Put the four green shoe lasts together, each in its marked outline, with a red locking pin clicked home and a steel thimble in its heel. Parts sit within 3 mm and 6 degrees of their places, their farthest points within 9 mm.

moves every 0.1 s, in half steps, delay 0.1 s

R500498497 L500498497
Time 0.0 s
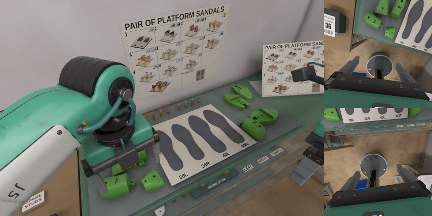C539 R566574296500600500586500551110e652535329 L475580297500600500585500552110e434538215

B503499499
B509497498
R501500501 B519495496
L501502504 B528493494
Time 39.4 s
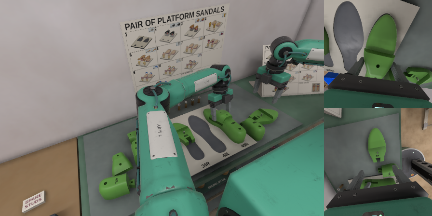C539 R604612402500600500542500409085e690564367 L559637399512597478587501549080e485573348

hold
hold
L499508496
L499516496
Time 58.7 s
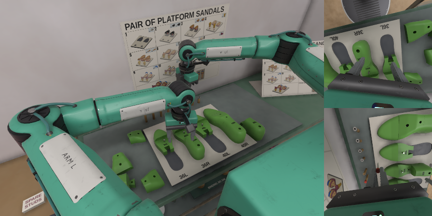C539 R521611414499600500548501412012e614557401 L504626355500600500400500501078e424560311

R606498446e604494487 L401500437500570500500
R606498446 L400500435499572501500
R605498448 L400498435499572501500e452504377
R599500450 L400498435499572501500e461502372
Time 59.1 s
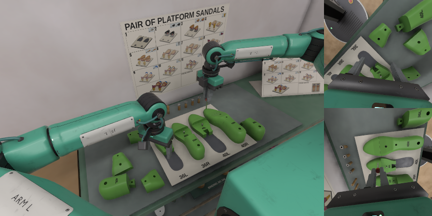C539 R544611402499600501548501412012e637556399 L482626341500600500415500552078e409562285

R580500460 L403500438500570500500e474506373
R560500470 L405500441500568500500
R532500484 L422498453499556501500
R513504493 L444500465499540501500
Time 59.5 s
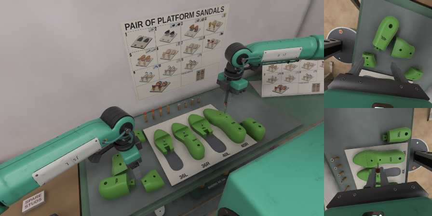C539 R562611394500600500548500412012e655557393 L460626328501600500453500588078e402564256

R504512499 L468508481499524501500
R501518499 L489516491
R501512499 L499522499501502501500
L501524499
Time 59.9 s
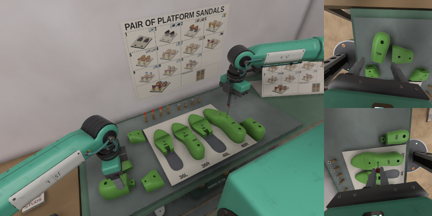C539 R563614393500600500548500412012e656559393 L452628323500600499472501596078e402565246

L503514497500500500500
hold
L501498499
hold
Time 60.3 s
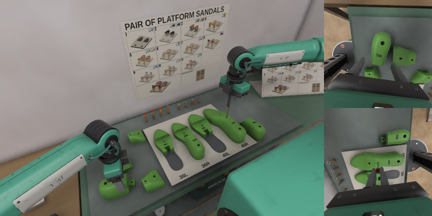C539 R563614393500600500548500412012e656559393 L452632323500600500472500596078e402567246

R501500499 L501500499
R501502499500498503500 L501506499
R501504499 L501514499
R502508496500500503500 L503522500
R502514496 L503530500
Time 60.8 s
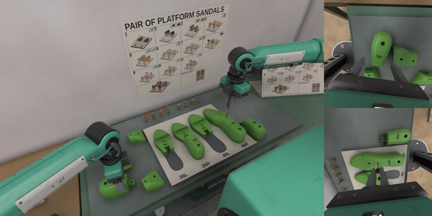C539 R563615393499600500548500413012e657560392 L452634323500600500472500596078e402567246

R501520499 L501536499
R503522500 L500538497
R501522499 L501532499e498504507
R501522499 L501524499
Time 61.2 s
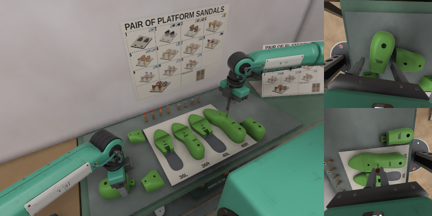C539 R563620393498600500548501412012e657562392 L452642323500600500472500596078e402570247

R501518499 L501516499
R501514499 L501512499
R501510499
hold
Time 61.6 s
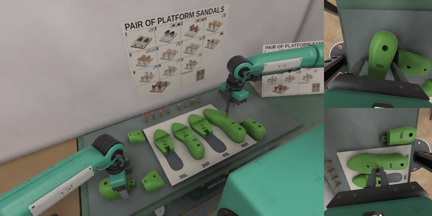C539 R563623393498600500548501412012e657563393 L452646323500600500472500596078e402570248

L501498499
hold
R503504497500500500515 L501498499500500500460
R503502497 L501498499500500500460
R501496499 L501498499500500500460
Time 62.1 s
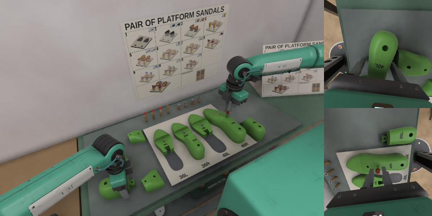C539 R563624393498600500548501412027e657563393 L452646323500600500472500596064e402571248

L501498499500500500460
R501494499 L501498499500500500490
R501488499 L501498499500500500490
R501480499 L501498499500500500490
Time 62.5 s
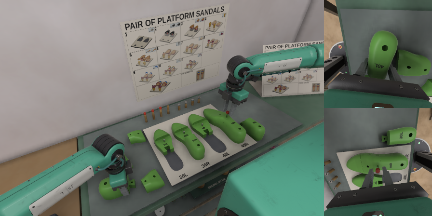C539 R563623393498600500548501412027e657563392 L452646323500600500472500596054e402571248

R501484499500500497500
R501492499500500497473
R500498500
hold
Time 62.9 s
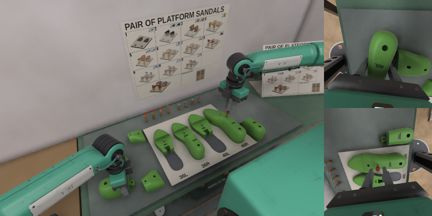C539 R563620393500600500548500412017e657562393 L452646323500600500472500596054e402571248

R501502499
R501504499
R501510499
R501516499
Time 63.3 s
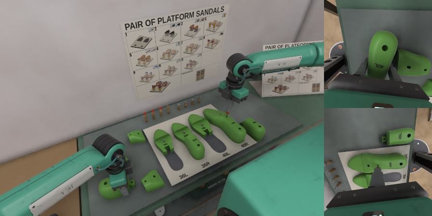C539 R563621393500600500548500412000e657562393 L452646323500600500472500596054e402571248

R500520497
R502530496
R503538497499500499500
R504540499
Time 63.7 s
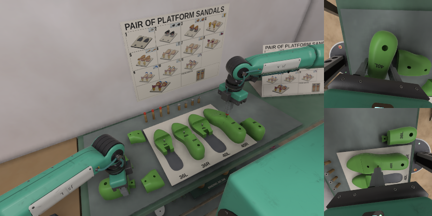C539 R563624393499600501548501412000e656564393 L452646322500600500472500596054e402570248

R503540497e491510503
R502538496
R502528496
hold
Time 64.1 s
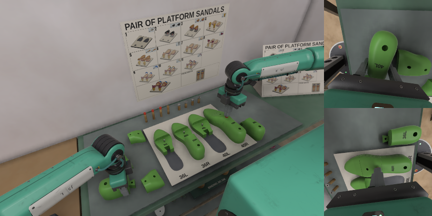C539 R563628393500600501548501412000e656565393 L452646322501600500472500596054e402571248

hold
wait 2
L501498504
hold
hold
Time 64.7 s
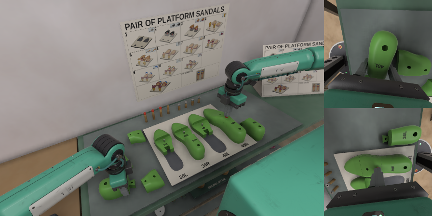C539 R563628393500600501548501412000e656565393 L452646323500600500472500596054e402571248

hold
R502514496 L500484500
R503498497 L503466500
R507480496500510500500 L514440506501494501500
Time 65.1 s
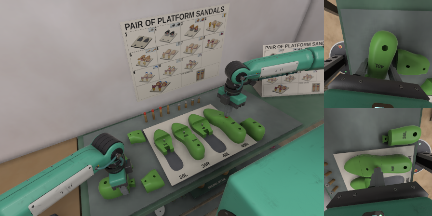C539 R563628393500600500548500412000e656565393 L452644323501600500472500596054e402571248

R514464495500522500500 L531418512501484501500e502468528
R527470491500542500500 L557414528500470500500
R540488493501562501540 L581426545500456500500
R548498493500578503540 L598454556499446501500
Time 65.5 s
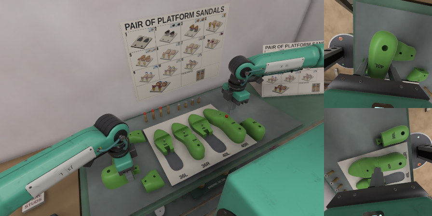C539 R567623392501600500525500403000e659563392 L461628328501600501456500590054e402565254

R553500491499588501540 L605478561500442500500e530480637
R554500490500592500540e549498470 L606490559500440500500e543482638
R554498487500594500527e549496467 L607496558500438500500e549488633
R551496487500592500500e546502467 L607498558501438499500e559494626
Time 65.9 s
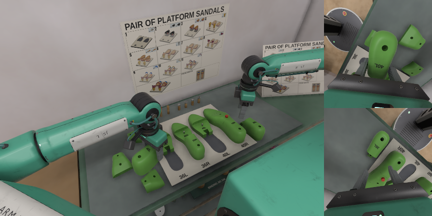C539 R578623391500600500460500408067e670564385 L483624341500600499421500562054e408560283

R550500489499584499500e540506470 L605500558501440499500e572496619
R540500493500570500500e535506473 L605498561500438500500
R528502492500552500500e525502479 L605498561500438500500
R517514495500530500500 L605498558500440500500
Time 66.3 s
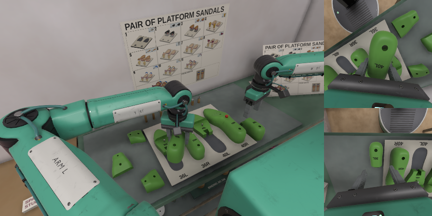C539 R588623389499600500416500446067e680564378 L507624355500600499402500519054e423558310

R506526497500512500500 L605498558500440500500
R500532497 L602498558503440500500
R499530496 L596500555503442500500
R499518496 L581502547501450499500
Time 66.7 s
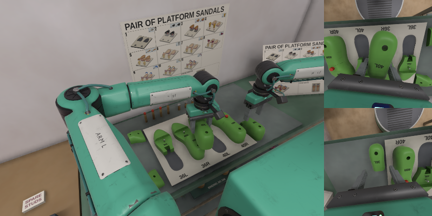C539 R590629389500600500411500454067e682566376 L530624368499600500403499474054e443558330

L561508536500462497500
L532528519501478499500
L510546507500492500500
L500546500500498500500
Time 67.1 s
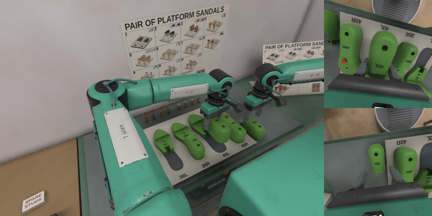C539 R590631389500600500411500454067e682567377 L541629375500600500412500452054e457560338

L499534499
L500516497
hold
hold
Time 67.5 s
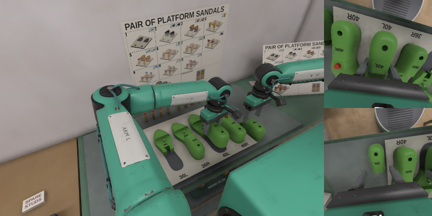C539 R590631389500600500411500454067e682567377 L541636376500600500413500452054e458565339

hold
L497496497499500499500
hold
R497498497
hold
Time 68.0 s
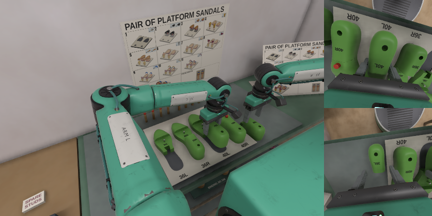C539 R590631389500600500411500454067e682567376 L541636376500600500412500452054e458565339

hold
hold
R499504499 L497498494
R499512499 L494498494
R497522497 L494502494
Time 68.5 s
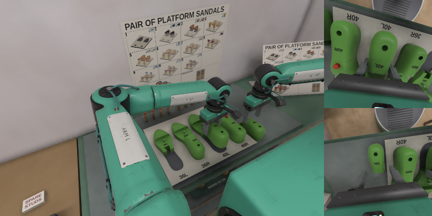C539 R590632389500600500411500454067e681567377 L541636375500600500412500452054e458565339

R497532497 L499506496
R500538497501500499500 L500508497
R500536497 L500504497
R499532496500500500500 L500502497
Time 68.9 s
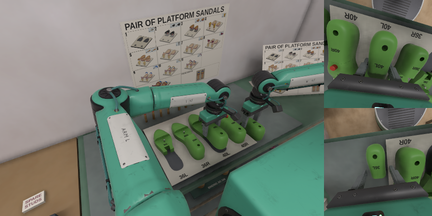C539 R589639389500600500411500454067e681569378 L541638375500600500413500452054e457566339

R500526497 L501500499
R500518497 L504498499
R499510499 L504496499
L501500499
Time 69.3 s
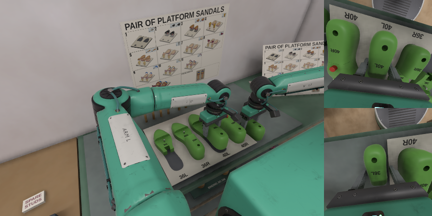C539 R589645389500600500411500454067e680571378 L541638375500600500413500451054e458567339

L497502497
hold
hold
hold
R499498496500500500460 L500506497
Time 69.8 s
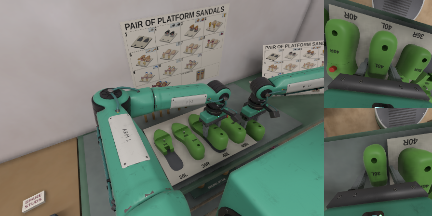C539 R589645389500600500411500454067e680572378 L541639375500600500413500452054e458567339

R499498496500500500460 L499514499
R499498499500500500460 L499518499
R499498499500500500490 L499518499
R499498499500500500490 L499520499
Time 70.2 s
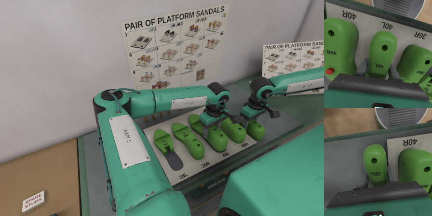C539 R589645389500600500411500454048e680572378 L541641375500600500413500451054e458568339

R499498499500500500490 L499520499
L499522499
L499520499
L499518499
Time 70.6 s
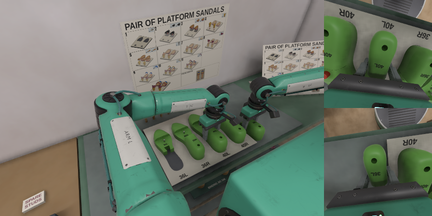C539 R589645389500600500411500454048e680572378 L541644375500600500412500452054e458570339

hold
R500498500 L499510499
L499502499
L499500499
hold
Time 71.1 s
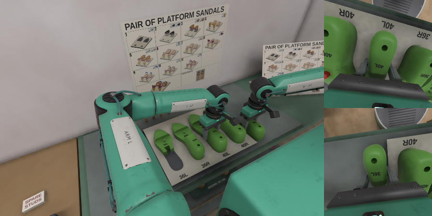C539 R589645389500600500411500454048e680572378 L541644375500600500412500452054e458570339

hold
L499500499501498501516
hold
L499498499500500500500
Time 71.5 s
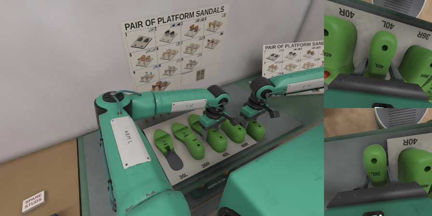C539 R589645389500600500411500454048e680572378 L541644375500600500413500451070e458570339

R500496497 L499494496
R500484497 L499482496
R497466497e501496499 L497466497e499476499
R494440497e497476503 L494442497e501482499
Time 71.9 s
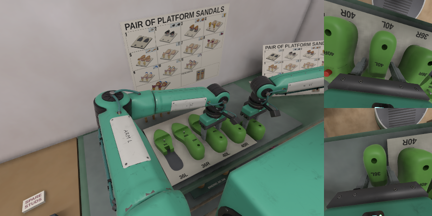C539 R589643389500600500411500454048e680571378 L541642375500600500413500451070e458569339

R487418493 L486424494e486458491
R464408485 L461434485
R438412476 L434454477501502499534
R410428467 L406478471
